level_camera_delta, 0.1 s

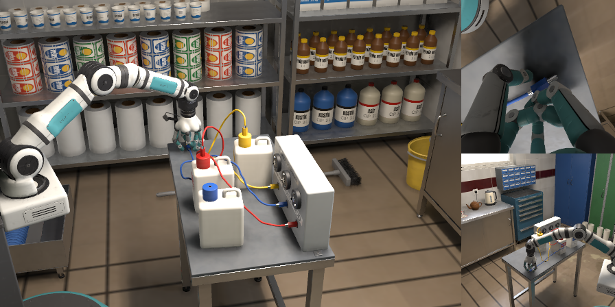R -178 1056 1917, -3 100 3, 95 2 32, 37, tips 0 -26 147, -15 4 116, 15 21 147, -16 21 146, 21 8 90. Base. Camera 1071, 0 49 87, 100 1 0

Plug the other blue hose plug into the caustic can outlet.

R500502500500500500501t500500500i498503496m500500501r502502502l499499503 B500500500
